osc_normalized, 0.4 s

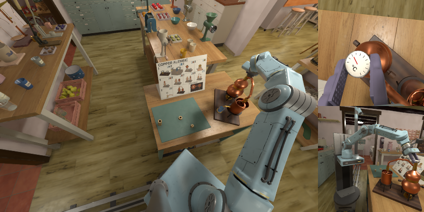R 837 195 1057, 64 -11 -76, -18 -98 -1, 32. Camera -12 234 1549, 37 38 -84, 72 -70 0

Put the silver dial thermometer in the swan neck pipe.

[0.001, -0.002, -0.003, 0.001, -0.007, 0.001, -0.26]
